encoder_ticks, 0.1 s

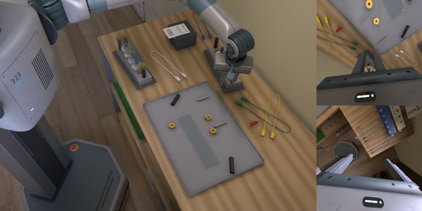R joints 22 131 -9 118 131 -87 15, 332 -502 1227, 0 0 -100, 0 -100 0, 128. L joints 93 38 -103 81 -95 89 -42, 691 340 914, -3 23 -97, -100 -9 1, 29. Torso joints 699. Base. Camera 643 -458 1789, -17 57 -80, 97 26 -2
2298,3534,1950,3387,3542,1055,2223,128,3107,2484,878,2969,972,3065,1567,29,699,0,0,2048

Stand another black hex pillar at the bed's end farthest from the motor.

2298,3534,1950,3387,3542,1055,2223,128,3057,2453,941,2929,1025,2982,1574,29,699,0,0,2048
